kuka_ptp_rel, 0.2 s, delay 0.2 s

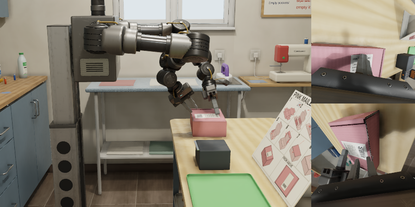R joints 86 8 -112 123 -70 -58 110, 474 -21 951, 61 29 -74, -78 7 -62, 21. L joints 93 11 -123 86 -26 -1 -22, 592 -13 929, 21 -49 -85, -21 -87 45, 0. Torso joints 805. Base. Camera 229 -1747 1385, 4 97 -23, 100 -4 -1

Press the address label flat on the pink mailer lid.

R: PTP_REL {A1 1.43, A2 8.20, A3 1.53, A4 5.49, A5 1.37, A6 1.97, A7 -4.23}
R: GRIP(30.3)
L: PTP_REL {A1 -0.01, A2 0.13, A3 -0.02, A4 0.06, A5 0.08, A6 0.02, A7 -0.08}
L: GRIP(0.3)
